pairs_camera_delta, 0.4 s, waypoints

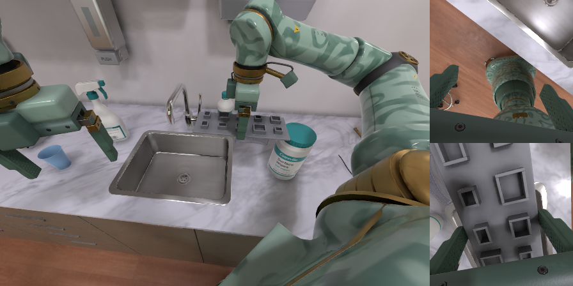R 72 -57 432, 0 70 71, -13 70 -70, 95. L -242 31 269, 0 70 71, 95 -21 21, 110. Base. Head -38 45. Camera 506, 0 -71 -71

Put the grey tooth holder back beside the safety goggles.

R: position x=+128 y=-64 z=+80 rotation rx=+0.0 ry=-0.2 rz=-0.3 grip=-6 | L: position x=+0 y=+0 z=+0 | base forward=+0 left=+0 turn_left=+0.0
